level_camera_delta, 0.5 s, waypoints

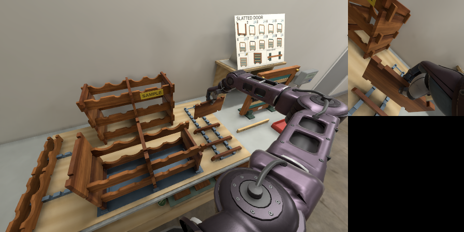R 199 404 561, 0 100 1, -43 -1 90, 7, tips 13 29 104, 20 48 106, 5 48 105, -9 35 47, -18 35 43. Base. Head -42 42. Camera 1419, 0 67 74, 100 0 0

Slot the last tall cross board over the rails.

R494420421500433500493t503523490i498487495m499489495r500500500l500500500 B500500500
